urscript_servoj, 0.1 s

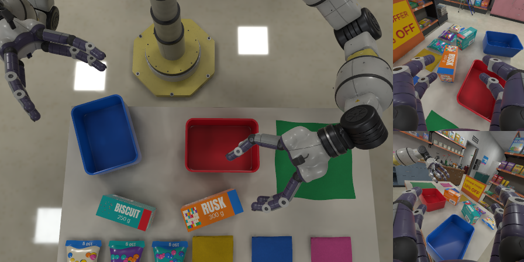R joints 20 16 -3 139 -115 71 -119, 611 -101 375, 53 84 -7, 82 -49 30, 202, tips 29 -117 235, 29 116 235, -29 116 235, -29 -116 235. L joints 32 55 -8 101 -84 74 -123, 778 452 251, 48 -70 -54, -81 -58 3, 135, tips 29 80 235, 29 -80 235, -29 -80 235, -29 80 235. Torso joints 571. Camera 820 303 1129, -18 -3 -98, -17 99 0
servoj([0.3485, 0.2723, -0.0506, 2.4261, -2.0102, 1.2320, -2.0796]) # right
rq_move(0) # right
set_thumb([0.029, -0.117, 0.235]) # right
set_index([0.029, 0.116, 0.235]) # right
set_middle([-0.029, 0.116, 0.235]) # right
set_ring([-0.029, -0.116, 0.235]) # right
servoj([0.5642, 0.9530, -0.1446, 1.7596, -1.4610, 1.2834, -2.1415]) # left
rq_move(84) # left
set_thumb([0.029, 0.080, 0.235]) # left
set_index([0.029, -0.080, 0.235]) # left
set_middle([-0.029, -0.080, 0.235]) # left
set_ring([-0.029, 0.080, 0.235]) # left
set_torso([0.571])

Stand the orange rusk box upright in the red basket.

servoj([0.3502, 0.2730, -0.0488, 2.4260, -2.0066, 1.2328, -2.0791]) # right
servoj([0.7279, 0.8720, -0.2835, 1.6633, -1.5531, 1.3563, -2.1490]) # left
set_thumb([0.029, 0.081, 0.235]) # left
set_torso([0.570])
